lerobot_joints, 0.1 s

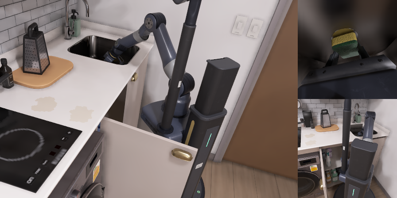R joints -15 49 77 32 29 -55, 635 210 323, 37 36 -85, -71 71 -1, 56. Torso joints 427. Camera -806 841 1123, 68 -50 -54, -51 -85 15
{"j1.pos": -14.7, "j2.pos": 49.5, "j3.pos": 77.5, "j4.pos": 32.0, "j5.pos": 28.9, "j6.pos": -55.4, "grip.pos": 51, "t1.pos": 426.5}

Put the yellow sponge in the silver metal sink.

{"j1.pos": -14.7, "j2.pos": 49.6, "j3.pos": 77.4, "j4.pos": 31.9, "j5.pos": 28.9, "j6.pos": -55.3, "grip.pos": 80, "t1.pos": 426.4}
